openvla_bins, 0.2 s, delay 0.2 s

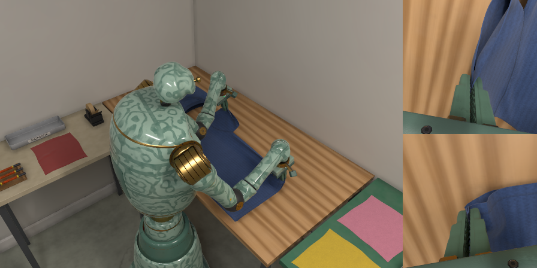R 372 198 1609, 22 64 74, -75 59 -29, 4. L 130 -140 1907, 23 64 73, -74 60 -29, 3. Base. Camera 1245, -2 -77 -64

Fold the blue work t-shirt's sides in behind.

127 128 127 129 129 127 13 125 128 125 130 129 127 1 128 128 128
